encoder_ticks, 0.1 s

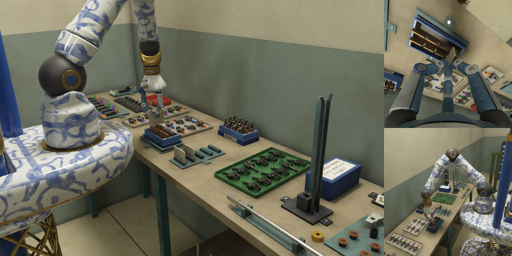R joints -5 38 32 113 -32 39 -33, 425 214 106, 0 -2 -100, 0 100 -2, 0, tips 0 -9 146, 5 4 146, -6 4 146. Torso joints 523. Base. Camera -178 -898 539, 53 77 -37, 81 -58 -4
1991,2477,2413,3330,1686,2496,1673,0,0,-9,146,5,4,146,-6,4,146,523,0,0,2048

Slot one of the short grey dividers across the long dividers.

1973,2485,2399,3328,1675,2494,1691,20,0,11,133,-19,-12,125,18,-11,126,523,0,0,2048
